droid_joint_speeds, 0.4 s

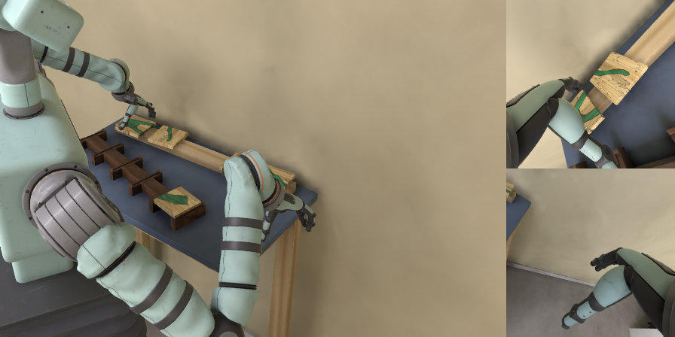R joints 31 35 -17 130 82 -139 96, 423 -197 254, 0 0 -100, 100 0 0, 81, tips 13 -10 103, 18 89 104, 3 90 105. L joints -6 86 -22 96 72 -51 67, 342 560 84, -15 -10 -98, -84 -52 18, 81, tips 13 31 89, 18 -110 90, 3 -111 91. Torso joints 387. Base. Camera -72 -993 1081, 38 72 -59, 90 -44 4

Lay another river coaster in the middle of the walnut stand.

[0.00, 0.00, 0.00, 0.00, 0.00, 0.00, 0.00, 0.00, 0.000, 0.000, 0.000, 0.000, 0.000, 0.000, 0.000, 0.000, 0.000, 0.16, -0.14, -0.07, -0.60, 0.32, 0.15, -0.60, 0.00, 0.000, 0.000, 0.000, 0.000, 0.000, 0.000, 0.000, 0.000, 0.000, 0.000, 0.000, 0.000, 0.000]
